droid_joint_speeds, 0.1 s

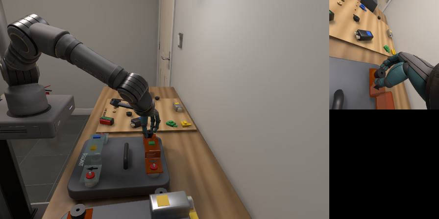R joints 54 52 32 72 14 58 -94, 528 -191 76, 0 0 -100, 60 80 0, 33, tips 12 17 105, 19 62 106, 5 62 105. Torso joints 578. Base. Camera 484 -784 424, 14 91 -40, 99 -13 5

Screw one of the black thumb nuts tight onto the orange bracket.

[-0.06, 0.11, 0.02, -0.20, -0.09, 0.23, -0.20, 0.60, 0.000, 0.000, 0.000, 0.000, 0.000, 0.000, 0.000, 0.000, 0.000, 0.001, 0.000, 0.000, 0.00]
